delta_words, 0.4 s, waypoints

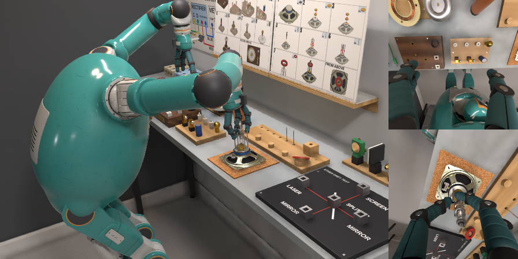R 71 603 1361, 1 100 -2, 60 1 80, 24, tips 0 -11 146, 12 11 146, -12 49 146. L -78 484 1701, 0 100 0, 37 0 -93, 126, tips 0 75 145, 12 -74 147, -12 -74 147. Base. Camera 1527, -4 39 92, 99 10 0

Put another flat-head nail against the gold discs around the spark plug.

R left 4 up 16 away 2 open 1t500500500i500502501m500500500 L right 0 tipaway 0 B500500500
